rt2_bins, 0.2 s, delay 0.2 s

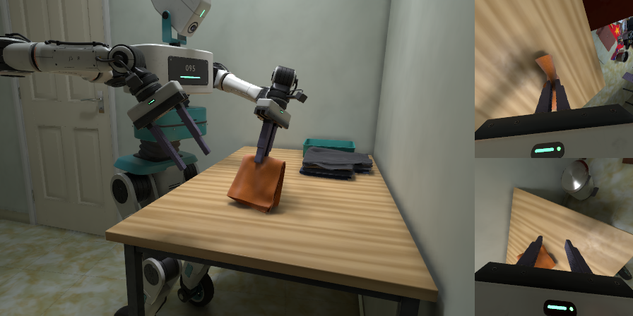R 493 -344 960, 47 29 -83, -71 -44 -56, 59. L 522 -94 914, -2 -40 -91, -5 -91 40, 10. Base. Camera 997 -857 1120, -58 79 -22, 80 59 2

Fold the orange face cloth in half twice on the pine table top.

0 128 128 128 128 128 128 138 128 135 125 126 128 128 243 128 128 128
